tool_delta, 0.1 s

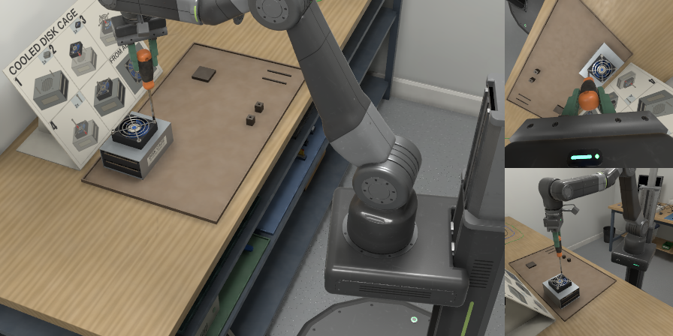R -274 1045 1399, 0 100 0, -94 0 -35, 33. Base. Camera 1317, -2 70 71, 100 3 0

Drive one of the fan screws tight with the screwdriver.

R500500503500500557467 B500500500
